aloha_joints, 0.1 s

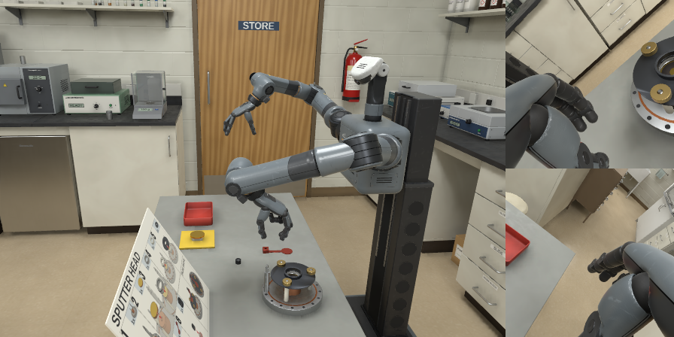R joints 72 101 -50 111 -88 71 -147, 521 -273 290, 0 -1 -100, 100 0 0, 96, tips 17 -13 122, 29 106 123, 6 107 125, -18 107 121. L joints 93 77 -106 83 -60 105 14, 463 326 116, 2 -2 -100, 100 -5 2, 37, tips 16 -20 123, 26 -74 124, 6 -73 124, -13 -40 66. Torso joints 556. Base. Camera 636 1342 681, -10 -94 -33, -99 10 2
[1.618, 1.341, -1.856, 1.455, -1.048, 1.827, 0.249, 0.39, 0.016, -0.020, 0.123, 0.026, -0.074, 0.124, 0.006, -0.073, 0.124, -0.013, -0.040, 0.066, 1.264, 1.760, -0.880, 1.929, -1.542, 1.243, -2.568, 1.00, 0.017, -0.013, 0.122, 0.029, 0.106, 0.123, 0.006, 0.107, 0.125, -0.018, 0.107, 0.121, 0.556, 0.000, 0.000, 0.000]

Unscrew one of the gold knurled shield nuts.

[1.681, 1.381, -1.859, 1.554, -1.287, 1.879, -0.106, 0.39, 0.016, -0.020, 0.123, 0.026, -0.074, 0.124, 0.006, -0.073, 0.124, -0.013, -0.040, 0.066, 1.263, 1.761, -0.881, 1.931, -1.542, 1.241, -2.567, 1.00, 0.017, -0.013, 0.122, 0.029, 0.106, 0.124, 0.006, 0.107, 0.125, -0.018, 0.107, 0.121, 0.557, 0.000, 0.000, 0.000]
